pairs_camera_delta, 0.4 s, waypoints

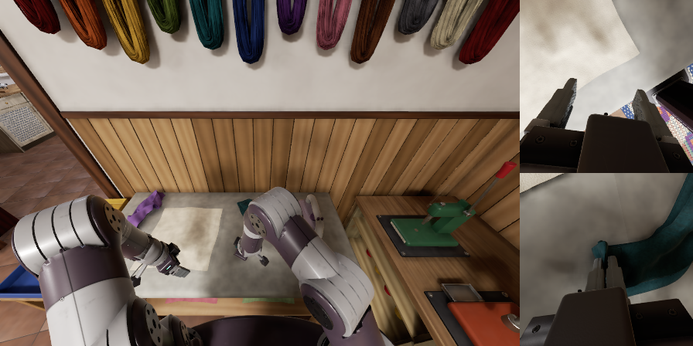R -77 327 770, -21 40 89, 44 -78 45, 7. L -302 343 652, 17 63 76, 71 45 -54, 80. Base. Camera 1628, 0 -77 -63

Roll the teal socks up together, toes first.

R: position x=+4 y=-12 z=-4 rotation rx=-9.4 ry=-6.3 rz=+6.1 grip=-1 | L: position x=+0 y=+0 z=+0 | base forward=+0 left=+0 turn_left=+0.0
